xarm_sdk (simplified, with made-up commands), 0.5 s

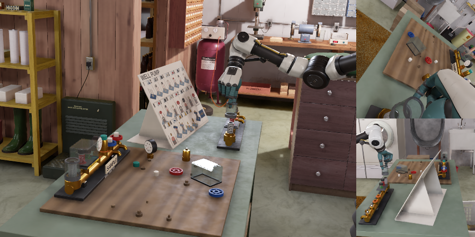R 469 -514 1061, 0 0 -100, 46 89 0, 22, tips 15 21 124, 16 71 125, 6 45 63, -10 42 56, -22 42 51. Base. Camera 852 1141 1482, -10 -95 -28, -99 9 4
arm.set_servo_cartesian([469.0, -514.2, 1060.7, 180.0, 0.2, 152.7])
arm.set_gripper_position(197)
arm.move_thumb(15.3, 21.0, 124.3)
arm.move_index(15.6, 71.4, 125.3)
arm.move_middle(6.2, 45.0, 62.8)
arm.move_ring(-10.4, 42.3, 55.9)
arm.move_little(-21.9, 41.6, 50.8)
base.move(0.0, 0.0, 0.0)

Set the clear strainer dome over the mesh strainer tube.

arm.set_servo_cartesian([467.0, -512.1, 1048.3, 180.2, 0.2, 152.6])
arm.set_gripper_position(63)
arm.move_thumb(17.5, 44.4, 118.2)
arm.move_index(18.2, 48.7, 118.5)
arm.move_middle(6.2, 44.2, 63.3)
arm.move_ring(-10.7, 42.6, 55.7)
arm.move_little(-21.5, 41.5, 50.7)
base.move(-0.1, 0.0, 0.0)
